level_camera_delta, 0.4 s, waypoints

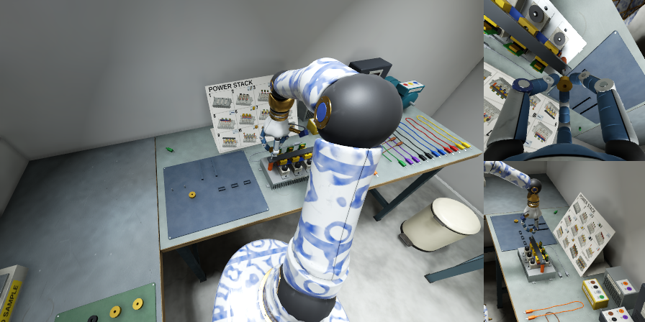R 115 529 514, 0 100 0, -87 0 -50, 19, tips 0 -17 146, 16 9 146, -16 9 146. Base. Camera 690, 0 76 65, 100 0 0

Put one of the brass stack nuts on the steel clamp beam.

R500502500500499499485t500510495i488493493m514492492 B500500500
